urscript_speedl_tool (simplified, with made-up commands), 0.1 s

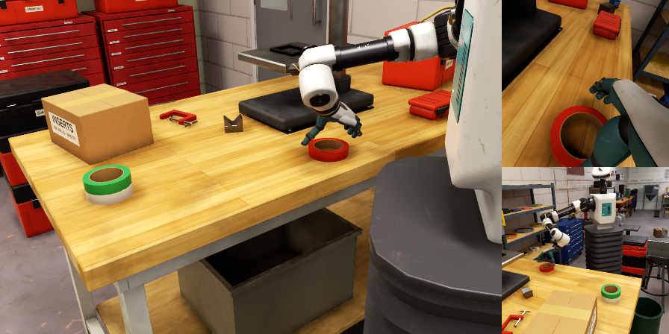R 176 442 1098, -19 91 36, 85 -3 52, 96, tips 15 -25 116, 21 117 117, 4 116 119, -13 115 116, -28 112 97. Camera 490, -2 43 90, 100 4 0

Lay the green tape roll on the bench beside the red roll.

speedl(in_tool([0.067, -0.139, -0.048, 0.27, 0.03, -0.59]), a=5)
rq_move(0)
set_thumb([0.000, 0.000, 0.000])
set_index([0.000, 0.000, 0.000])
set_middle([0.000, 0.000, 0.000])
set_ring([0.000, 0.000, 0.000])
set_little([0.000, 0.000, 0.000])
